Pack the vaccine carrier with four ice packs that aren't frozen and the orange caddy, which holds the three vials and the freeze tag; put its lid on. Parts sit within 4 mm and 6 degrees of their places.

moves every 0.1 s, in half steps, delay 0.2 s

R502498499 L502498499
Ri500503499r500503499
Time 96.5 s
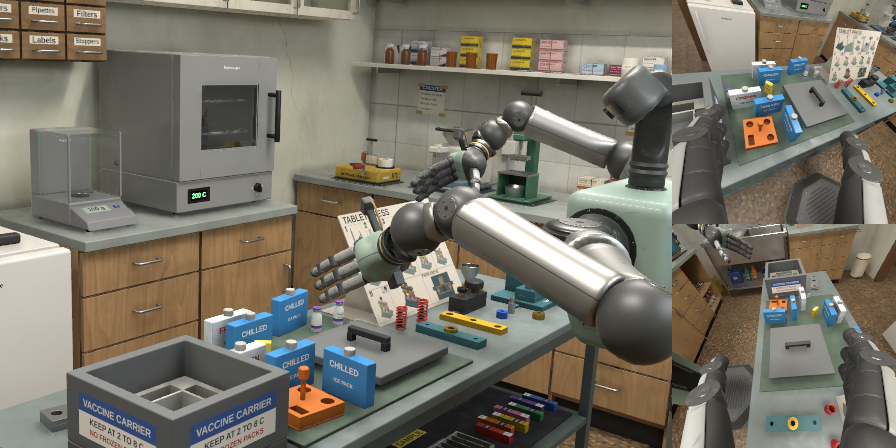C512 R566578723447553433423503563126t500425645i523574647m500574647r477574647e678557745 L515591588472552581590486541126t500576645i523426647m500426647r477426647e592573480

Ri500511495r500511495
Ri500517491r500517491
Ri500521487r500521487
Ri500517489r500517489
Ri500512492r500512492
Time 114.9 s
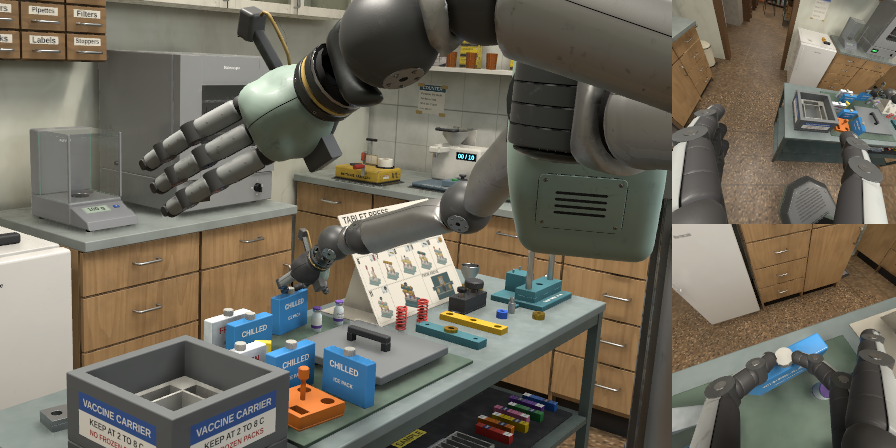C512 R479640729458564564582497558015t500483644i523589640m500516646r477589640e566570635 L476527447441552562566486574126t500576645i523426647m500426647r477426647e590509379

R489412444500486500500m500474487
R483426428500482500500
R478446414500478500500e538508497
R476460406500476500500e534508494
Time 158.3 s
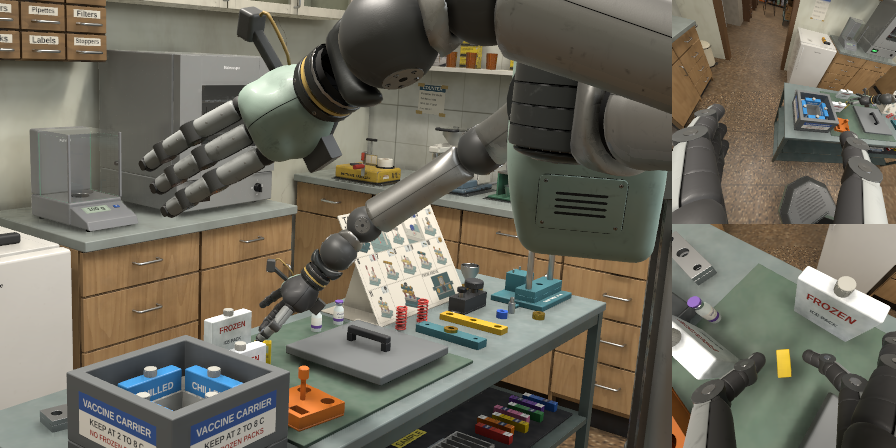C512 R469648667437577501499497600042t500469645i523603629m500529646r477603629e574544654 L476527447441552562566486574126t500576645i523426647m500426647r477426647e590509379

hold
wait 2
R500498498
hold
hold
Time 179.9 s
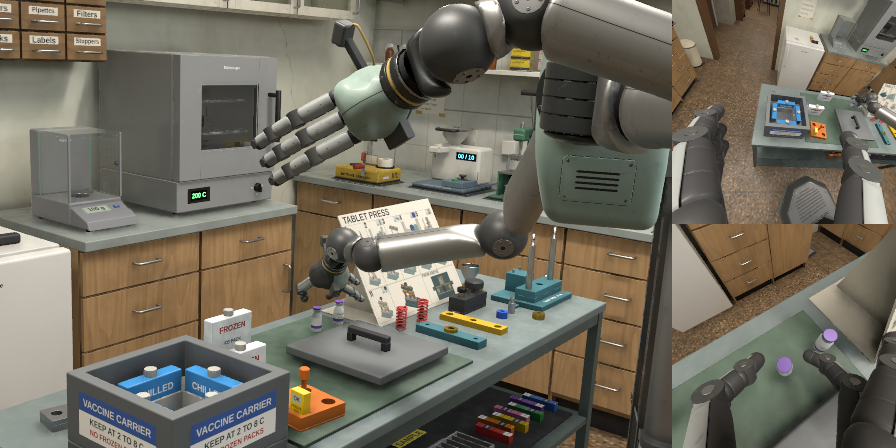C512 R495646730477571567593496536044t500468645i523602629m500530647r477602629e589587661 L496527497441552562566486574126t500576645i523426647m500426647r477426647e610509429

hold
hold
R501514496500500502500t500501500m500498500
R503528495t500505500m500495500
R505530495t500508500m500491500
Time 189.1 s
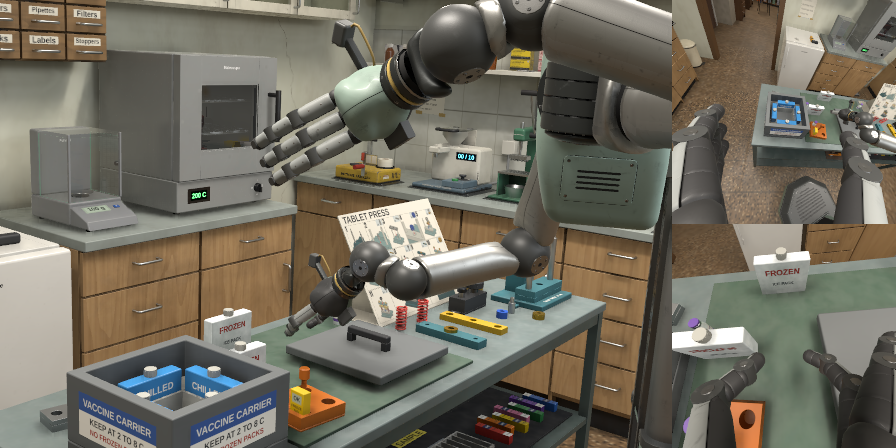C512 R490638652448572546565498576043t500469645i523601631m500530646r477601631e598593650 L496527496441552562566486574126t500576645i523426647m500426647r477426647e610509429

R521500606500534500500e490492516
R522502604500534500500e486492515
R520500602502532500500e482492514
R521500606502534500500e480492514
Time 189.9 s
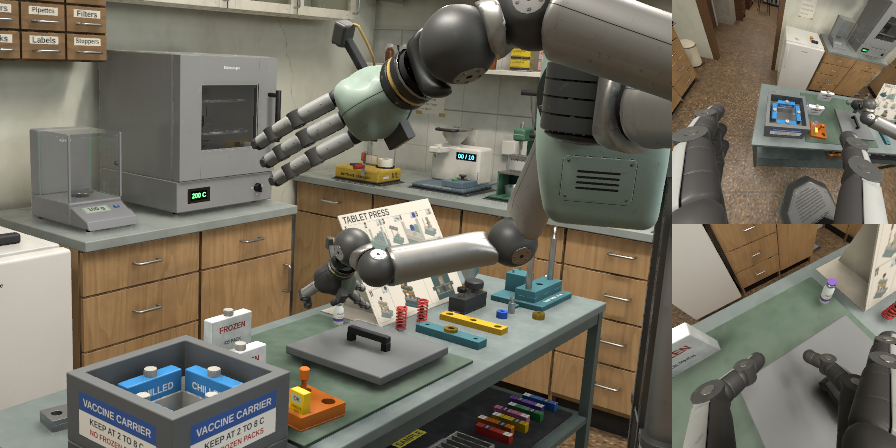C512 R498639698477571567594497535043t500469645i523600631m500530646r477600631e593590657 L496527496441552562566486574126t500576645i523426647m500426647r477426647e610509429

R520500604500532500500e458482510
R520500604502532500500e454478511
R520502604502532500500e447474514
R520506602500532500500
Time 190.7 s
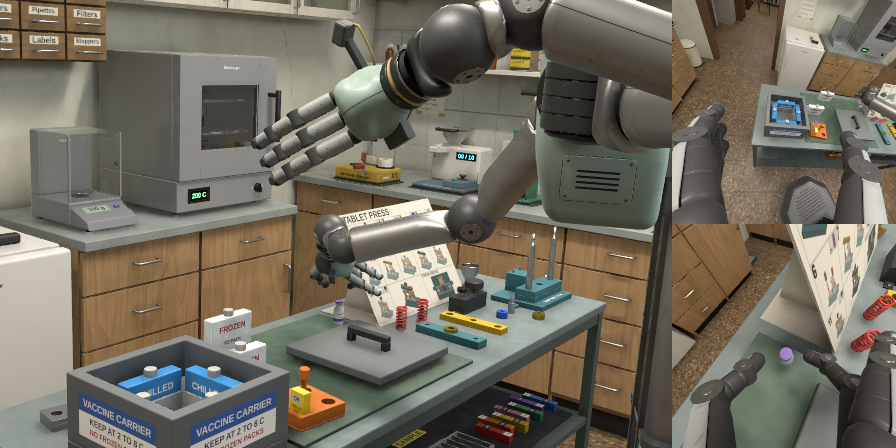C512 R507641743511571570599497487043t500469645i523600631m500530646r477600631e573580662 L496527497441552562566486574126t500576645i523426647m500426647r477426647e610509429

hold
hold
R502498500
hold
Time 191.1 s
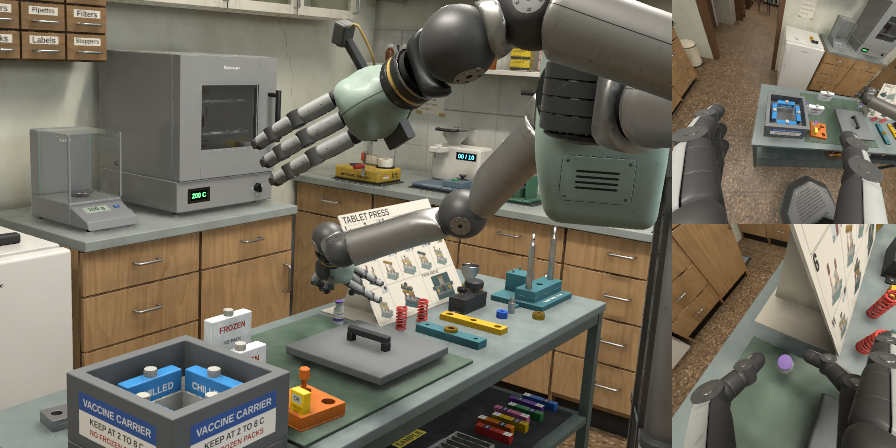C512 R507645745513570570599497485043t500469645i523600631m500530646r477600631e568578662 L496527497441552562566486574126t500576645i523426647m500426647r477426647e610509429

hold
hold
hold
hold
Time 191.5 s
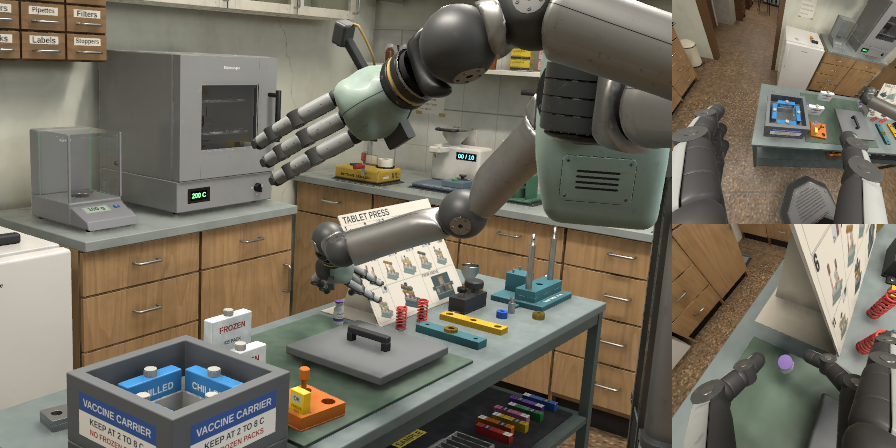C512 R507645745513570570599497485043t500469645i523600631m500530646r477600631e568578662 L496527497441552562566486574126t500576645i523426647m500426647r477426647e610509429

hold
R502498499
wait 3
R502514499t500503500i500503498m500497500r500503498
R505528497t500507500m500493500
R503528497t500510500m500490500
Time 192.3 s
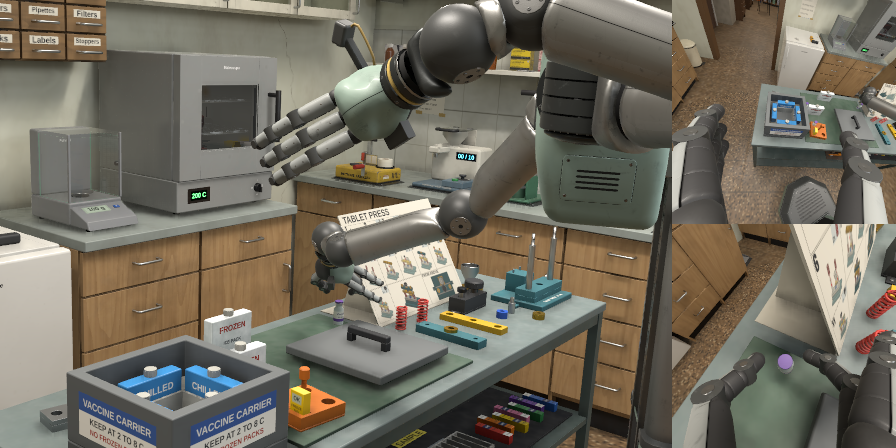C512 R507645745513570570599497485043t500469645i523600631m500530646r477600631e568578662 L496527497441552562566486574126t500576645i523426647m500426647r477426647e610509429

R502524499500502500500t500512500m500489500
R502516500t500511500m500489500
R502512500t500503499i500499501m500495499r500499501
Rt500501500i500501500m500499500r500501500
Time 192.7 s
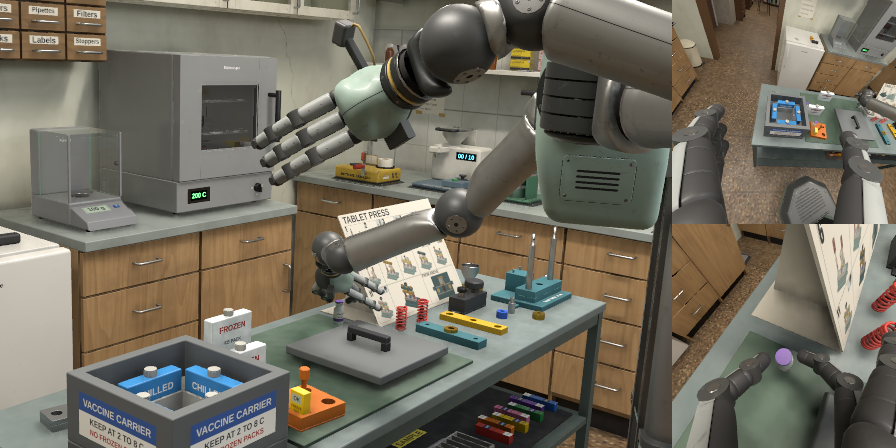C512 R508651745513570570599497484027t500477645i523602629m500521646r477602629e565577661 L496527497441552562566486574126t500576645i523426647m500426647r477426647e610509429

Rt500502500i500500501m500496499r500500501
Rt500506498i500497503m500491497r500497503
Rt500510497i500494505m500486495r500494505
Ri500494505r500494505e505502505
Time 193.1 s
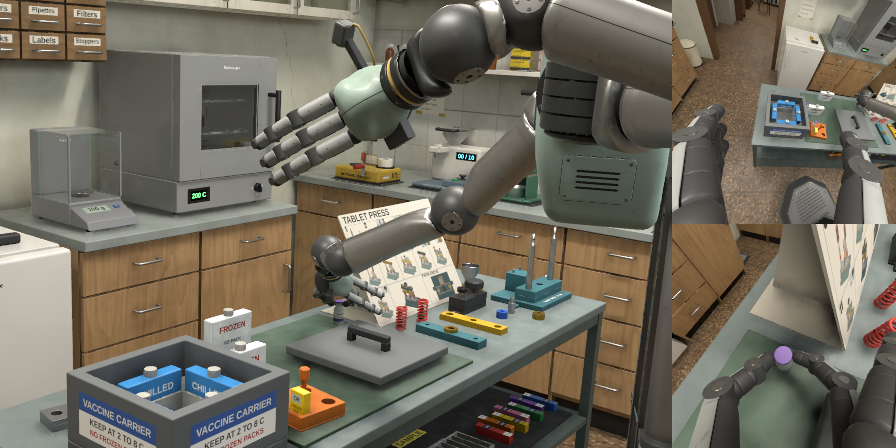C512 R508653745514570570599497484018t500481645i523603629m500517646r477603629e564576660 L496527497441552562566486574126t500576645i523426647m500426647r477426647e610509429

Rt500508497i500494505m500489496r500494505e514504512
Rt500504499i500494505m500494498r500494505e519504517
Rt500503499i500494505m500495498r500494505e520502519
R502496500500498500500i500497502r500497502e522502520
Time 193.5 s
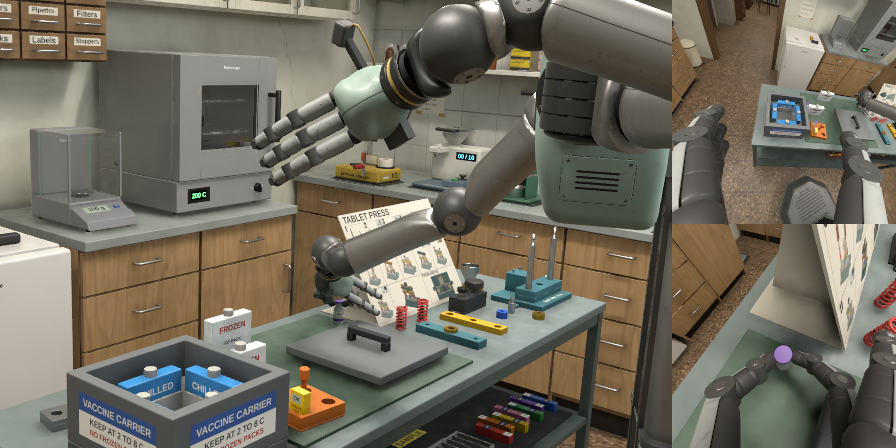C512 R507653744514570570599497484014t500483644i523597634m500515646r477597634e566577661 L496527497441552562566486574126t500576645i523426647m500426647r477426647e610509429

R502474500500496500500e534506523
R500450498500494500500m500494498e542510523
R495430486500486500500i500499500r500499500e554512525
R487420470500478500500t500504499i500498501r500498501e559510529
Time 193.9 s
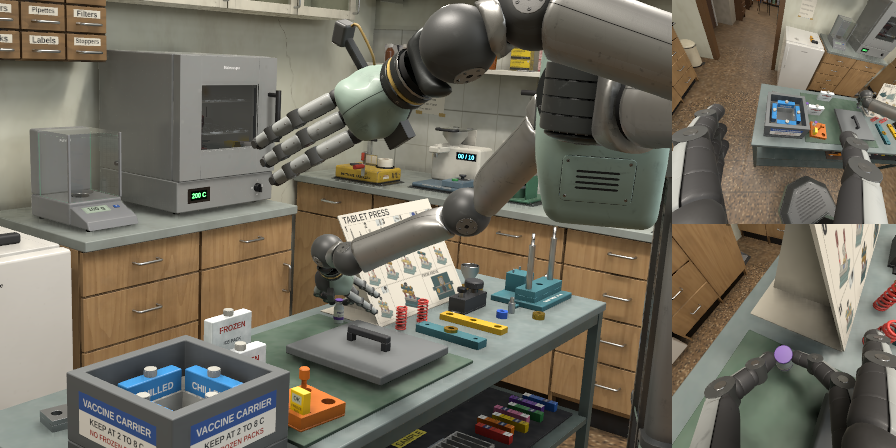C512 R508651745513570570599496485016t500482645i523591638m500516646r477591638e572578666 L496527497441552562566486574126t500576645i523426647m500426647r477426647e610509429

R475432451500470500500t500505498i500496502m500492497r500496502e554508522
R467452434498466500500t500506498i500494504m500491497r500494504e545508511
R464466429500464500500t500507497i500493504m500489496r500493504e536508505
R462468429500462500500t500508497i500493504m500488495r500493504e531508501
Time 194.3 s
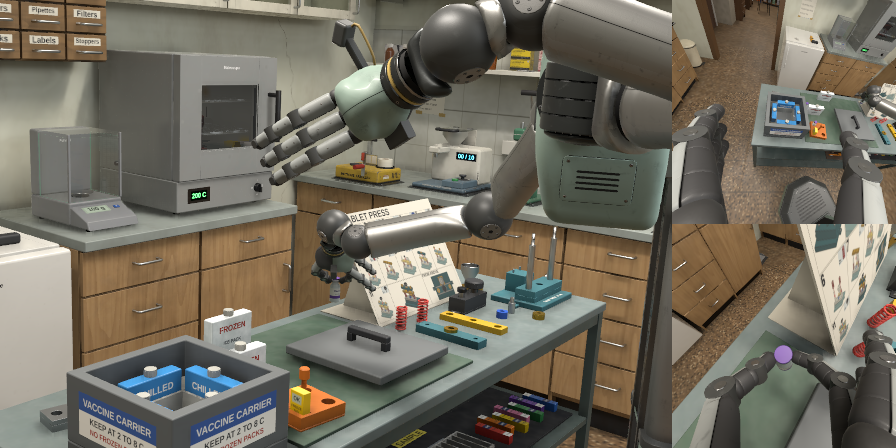C512 R504636738502570571600496501015t500482645i523590639m500516646r477590639e584580672 L496527497441552562566486574126t500576645i523426647m500426647r477426647e610509429

R462468429500462500500t500507498m500490497e527508498
R464468429500464502500t500503499i500496502m500494498r500496502e521508497
R468470428500464502500i500499500m500495498r500499500e522508495
R471468425500464500500i500502499r500502499
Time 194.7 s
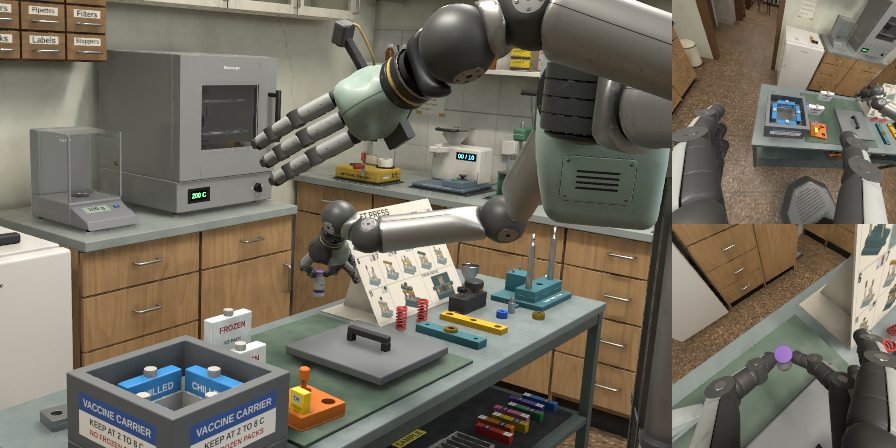C512 R495629722482571568596496529014t500483644i523582643m500515646r477582643e592582672 L496527497441552562566486574126t500576645i523426647m500426647r477426647e610509429

R477468424500464500500i500504498m500494498r500504498
R481468419498464500500i500504498r500504498
R487470419498464500500
R490470413500462500500i500502499r500502499
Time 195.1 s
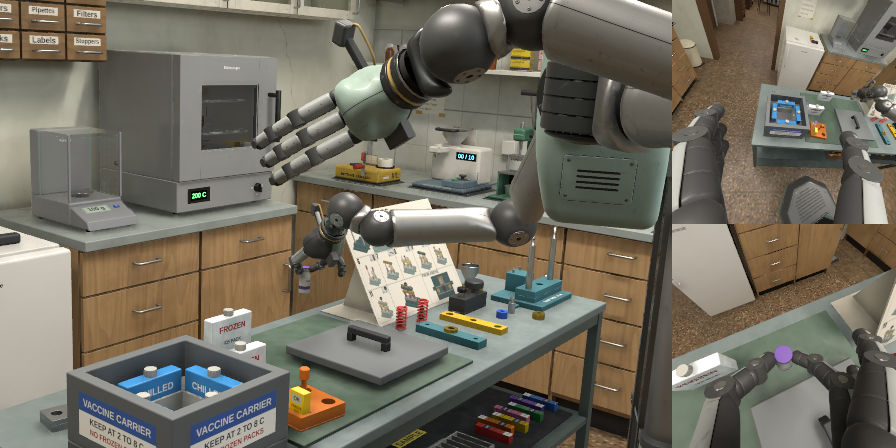C512 R488622705464571561584496554015t500482644i523583643m500516646r477583643e597583671 L496527497441552562566486574126t500576645i523426647m500426647r477426647e610509429

R497468413500464502500e529516480
R500468407500464502500
R506468407500464500500
R511470404500464500500i500499500r500499500
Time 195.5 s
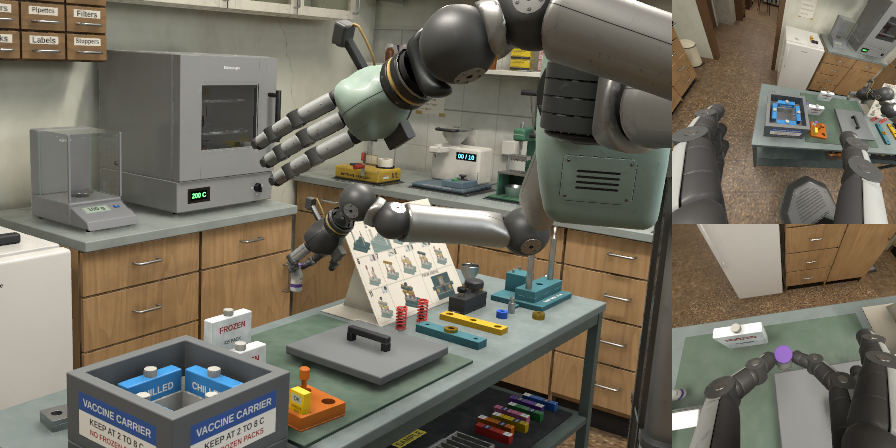C512 R485616685449571548566497575015t500482644i523586641m500516646r477586641e602587667 L496527496441552562566486574126t500576645i523426647m500426647r477426647e610509429

R515470405498464500500
R519470404498464500500i500500499r500500499
R521472404500466500500i500501500r500501500e526520443
R522472402500466502500e524520436
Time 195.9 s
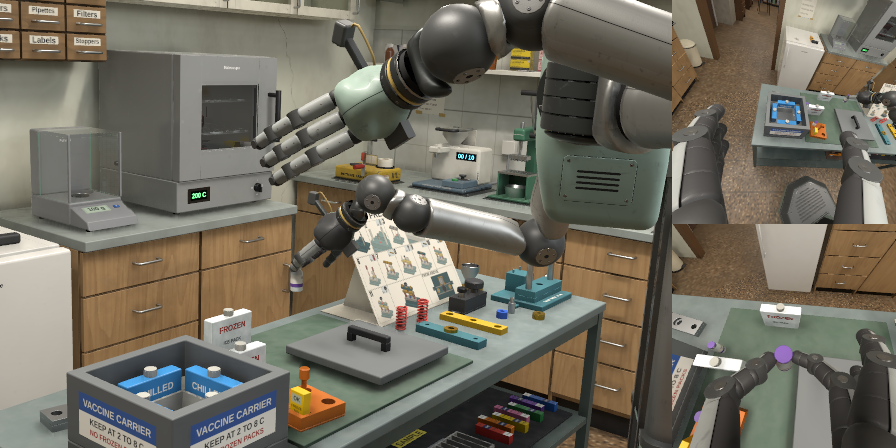C512 R487609663438572532543497590015t500482644i523585642m500516646r477585642e608591659 L496527497441552562566486574126t500576645i523426647m500426647r477426647e610509429

R521470404498466500500i500501500r500501500e518522418
R521474404498464500500e515522397
R519490412500464500500t500504499i500499500m500493498r500499500e517516364
R517514424500464500500t500505498i500498501m500491497r500498501e515508329
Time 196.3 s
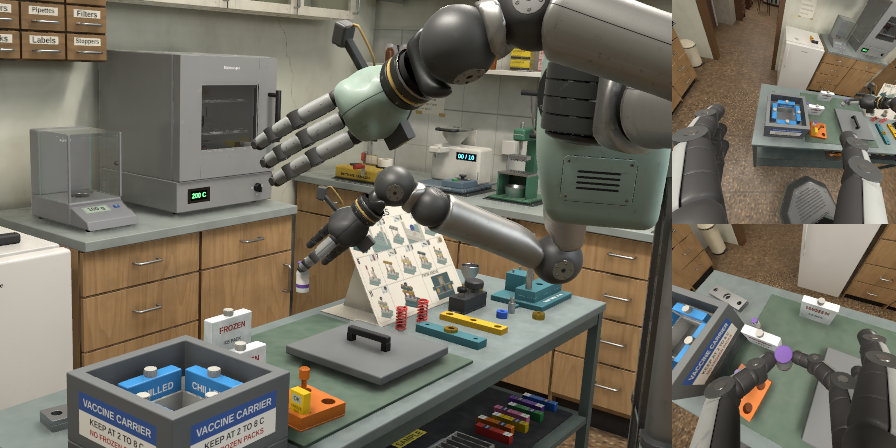C512 R491602641432572514518498598015t500482644i523586641m500516646r477586641e613596645 L496527496441552562566486574126t500576645i523426647m500426647r477426647e610509429

R511552453500468500500t500506498i500496502m500490496r500496502e508494339
R506588483500472500500t500507498i500495503m500489496r500495503e505490411
R503606497498474500500t500508497i500495502m500488495r500495502e506496485
R501608504498476501500t500509497i500496502m500487495r500496502e504504524
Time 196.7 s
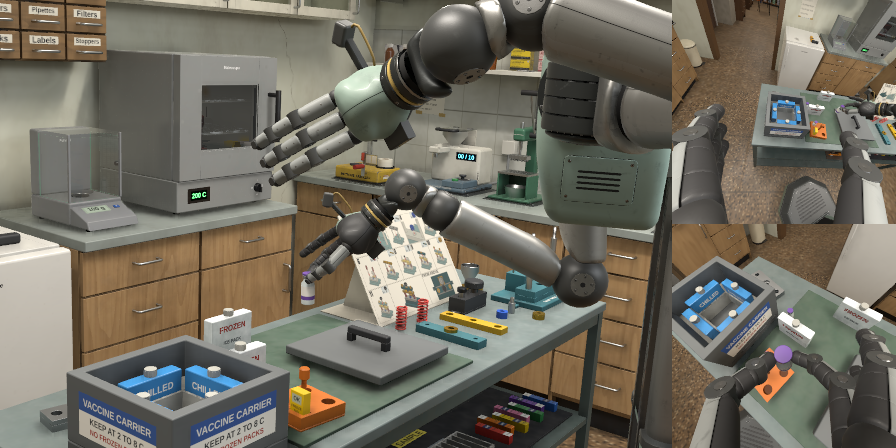C512 R493605625430571496492497600015t500482644i523584642m500515646r477584642e616597614 L496527496441552562566486574126t500576645i523426647m500426647r477426647e610509429

R503604505498476500500i500497501r500497501e503506532
R502596500498478500500
R500576500500482500500
R502556500500486500500
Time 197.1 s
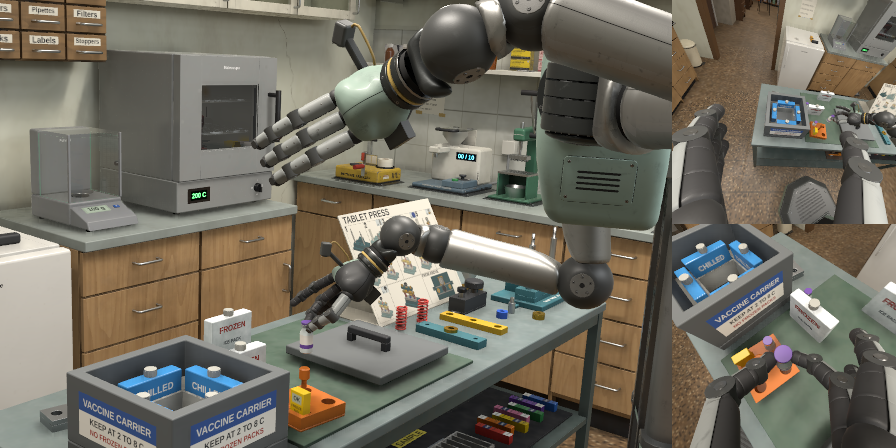C512 R494629624432571482473498596014t500483644i523579645m500515646r477579645e617597615 L496527497441552562566486574126t500576645i523426647m500426647r477426647e610509429

R503530503500492500500t500507497m500489496
R503510503t500504499m500494498
Rt500503499i500503499m500495499r500503499
Ri500505498r500505498
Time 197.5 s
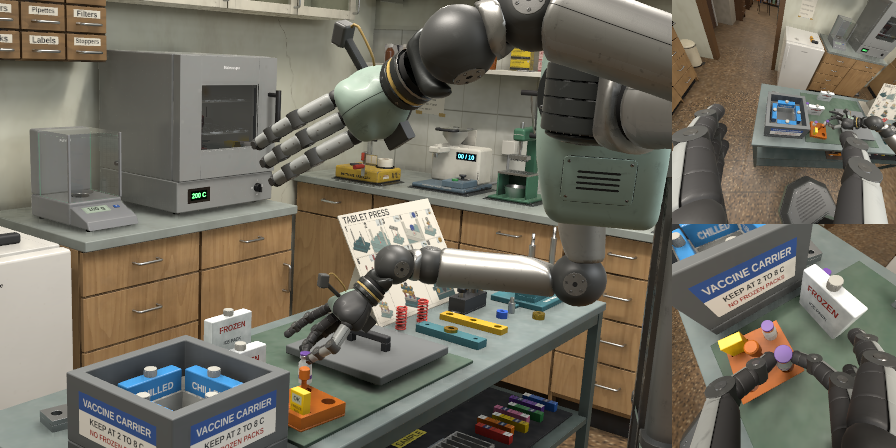C512 R494642623434571475463499593014t500483644i523578645m500515646r477578645e616598619 L496527496441552562566486574126t500576645i523426647m500426647r477426647e610509429

Ri500506497r500506497
Rm500494498
hold
Ri500502499r500502499
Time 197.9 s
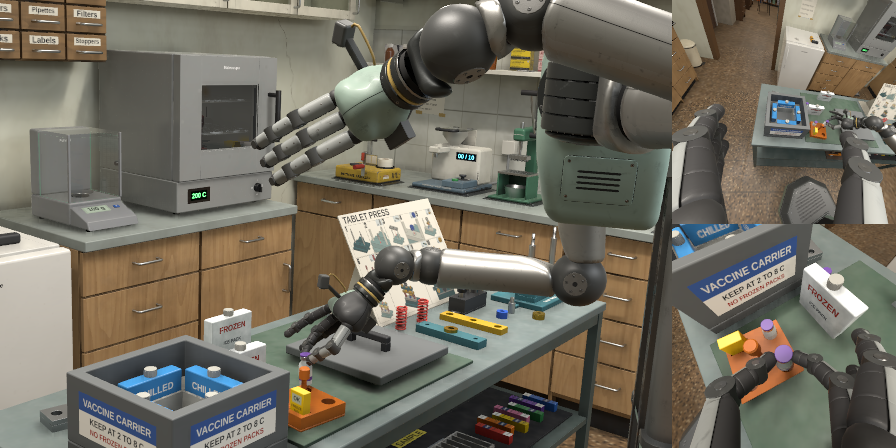C512 R494642623434571475463499593015t500483644i523582643m500516647r477582643e616598619 L496527496441552562566486574126t500576645i523426647m500426647r477426647e610509429

hold
hold
hold
R500498502
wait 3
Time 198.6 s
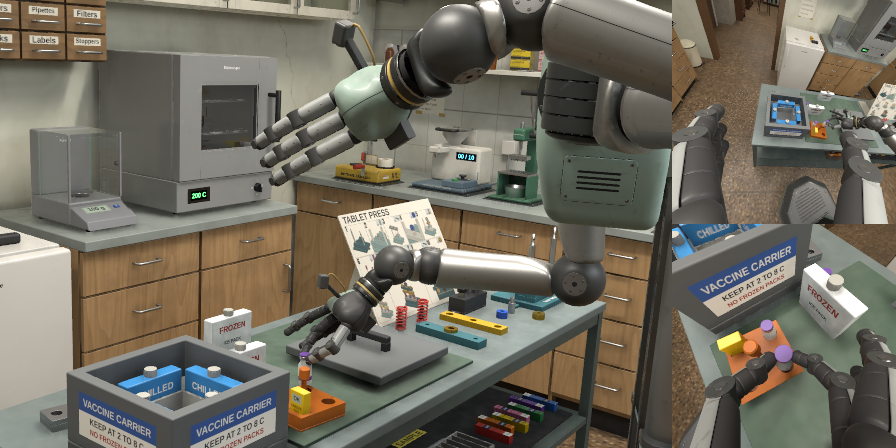C512 R493642623434571475463499593015t500483644i523585641m500516647r477585641e616598620 L496527496441552562566486574126t500576645i523426647m500426647r477426647e610509429

hold
R503500503501500502500
R503502503501500504500
R503502503
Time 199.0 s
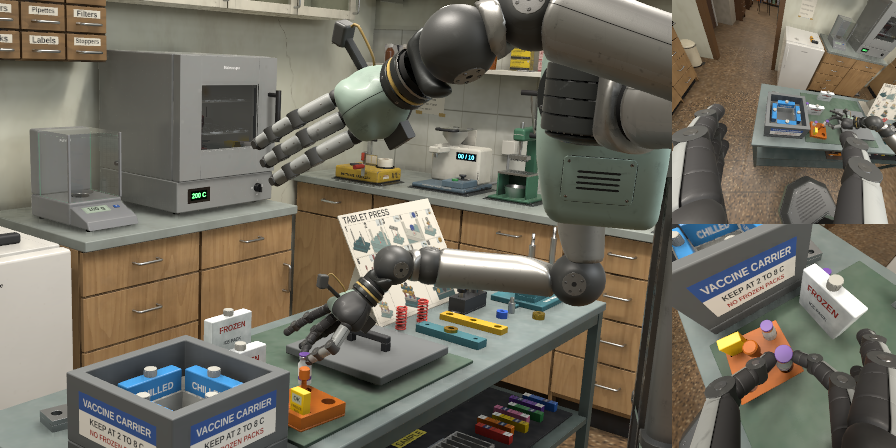C512 R493642624434571475463498593015t500483644i523585641m500516647r477585641e616598620 L496527496441552562566486574126t500576645i523426647m500426647r477426647e610509429

R503502503500500502500
R503502503501500504500
R503502503
R504502501500500502500
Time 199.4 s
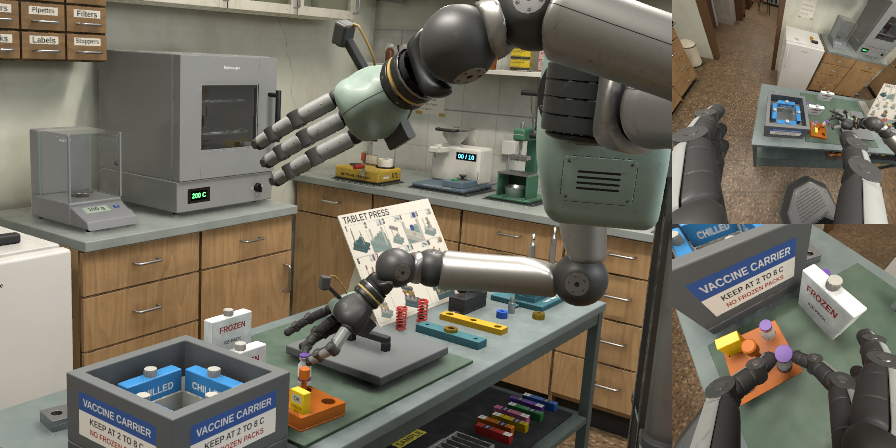C512 R494643624433569475463497593015t500483644i523585641m500516647r477585641e617598620 L496527496441552562566486574126t500576645i523426647m500426647r477426647e610509429

R503506503500500502500
R503508503
R501508502
R502510500
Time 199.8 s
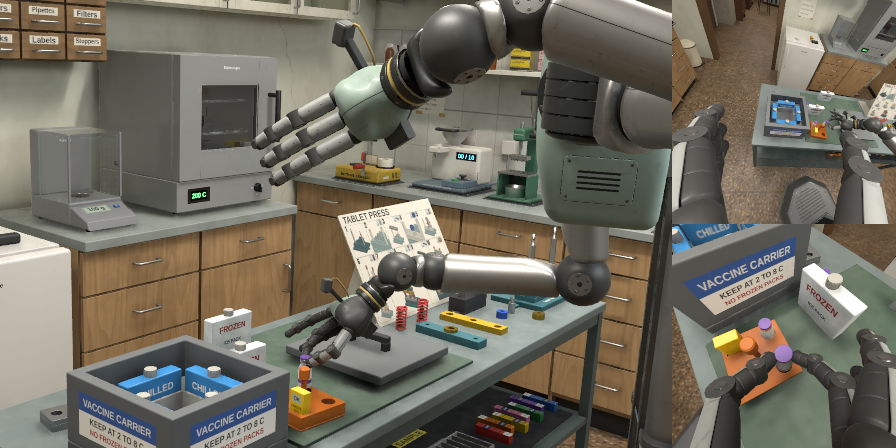C512 R494644624431568475463496593015t500483644i523585641m500516647r477585641e618598620 L496527496441552562566486574126t500576645i523426647m500426647r477426647e610509429

R502510500
R502510500
R502508500
R501508502
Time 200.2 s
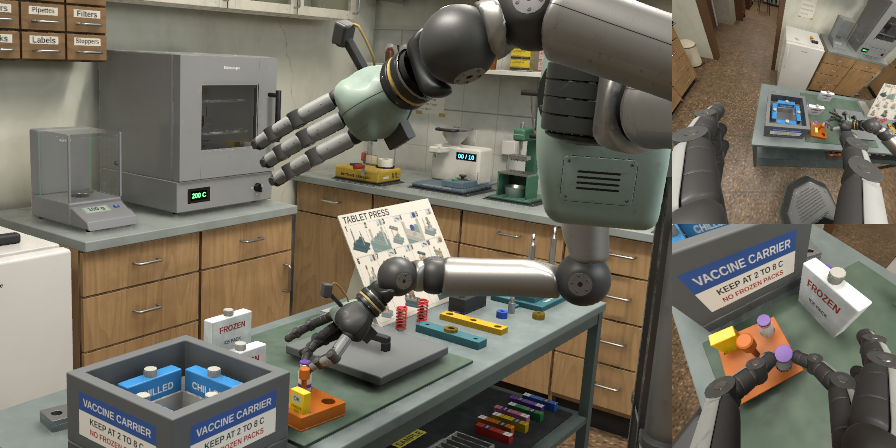C512 R494647624431568475463496593015t500483644i523585641m500516647r477585641e618598620 L496527496441552562566486574126t500576645i523426647m500426647r477426647e610509429

R501510502
R502510500
R502508500
R502510500
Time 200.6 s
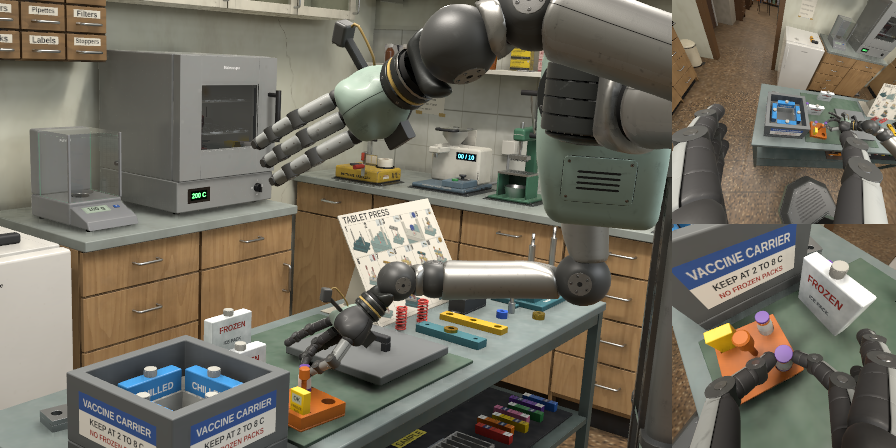C512 R494649624431568475463496593015t500483644i523585641m500516647r477585641e618598620 L496527496441552562566486574126t500576645i523426647m500426647r477426647e610509429

R502510500
R502510500
R501506502
hold
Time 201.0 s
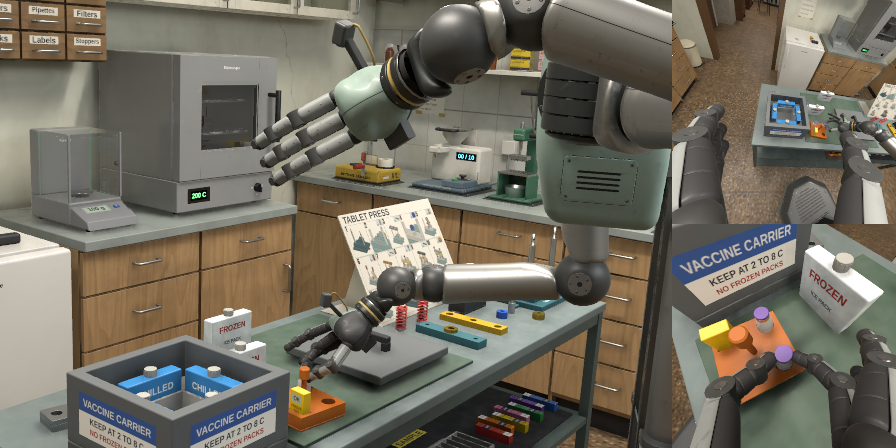C512 R494651624431568475463496593015t500483644i523585641m500516647r477585641e618598620 L496527496441552562566486574126t500576645i523426647m500426647r477426647e610509429

hold
Rt500503499
Ri500501500r500501500
Rt500502500m500496499
Rt500501500i500499500m500499500r500499500
Rt500499500i500499500m500501500r500499500
Rm500501500
Rt500499500m500501500
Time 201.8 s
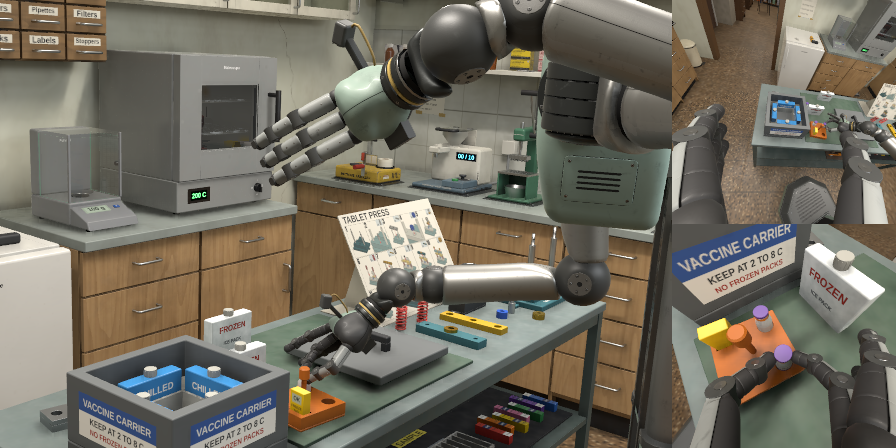C512 R494652624431568475463496593016t500482645i523585642m500516647r477585642e618598620 L496527496441552562566486574126t500576645i523426647m500426647r477426647e610509429

Rt500498500m500502500
Rt500495500m500505500
Rt500491500i500508495m500509500r500508495
R502490500t500489500i500511493m500511500r500511493
R502474500500502502500i500512492r500512492
